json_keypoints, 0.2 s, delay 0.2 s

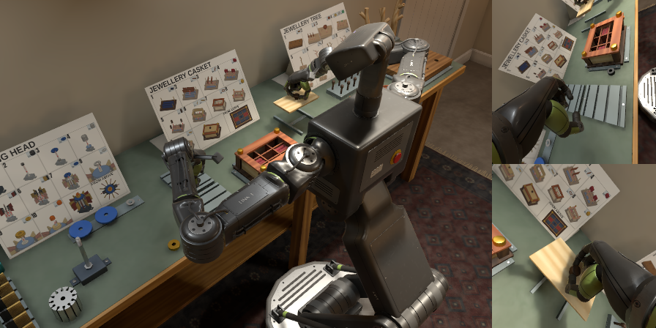R 481 -245 138, 2 1 -100, 96 30 2, 9, tips 17 29 107, 19 61 108, 7 45 63, -10 42 56, -22 42 51. L 353 320 159, 0 -1 -100, -64 77 -1, 16, tips 17 -25 107, 18 -69 107, 6 -43 74, -10 -41 66, -21 -39 60. Base. Camera -509 877 1125, 56 -49 -67, -66 -75 -1
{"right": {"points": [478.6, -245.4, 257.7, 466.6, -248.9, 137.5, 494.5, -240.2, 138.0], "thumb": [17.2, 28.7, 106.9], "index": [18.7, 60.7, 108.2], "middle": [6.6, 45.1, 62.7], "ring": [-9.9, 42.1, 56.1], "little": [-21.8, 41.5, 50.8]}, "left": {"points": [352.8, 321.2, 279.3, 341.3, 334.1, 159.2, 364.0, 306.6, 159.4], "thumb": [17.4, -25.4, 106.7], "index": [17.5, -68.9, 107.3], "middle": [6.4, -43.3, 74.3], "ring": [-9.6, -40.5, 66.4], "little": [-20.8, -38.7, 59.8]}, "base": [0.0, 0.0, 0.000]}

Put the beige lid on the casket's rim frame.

{"right": {"points": [439.2, -151.6, 258.0, 429.7, -153.7, 138.0, 448.7, -147.4, 138.1], "thumb": [17.6, 31.4, 104.0], "index": [19.4, 51.7, 103.8], "middle": [6.7, 45.0, 62.2], "ring": [-10.1, 41.9, 56.2], "little": [-21.4, 41.5, 50.8]}, "left": {"points": [353.1, 321.8, 279.0, 341.6, 334.8, 158.9, 364.4, 307.1, 159.1], "thumb": [18.2, -24.8, 106.6], "index": [17.5, -68.8, 107.3], "middle": [6.4, -43.6, 73.9], "ring": [-9.7, -40.6, 66.5], "little": [-20.6, -38.6, 59.8]}, "base": [0.0, -0.1, 0.000]}
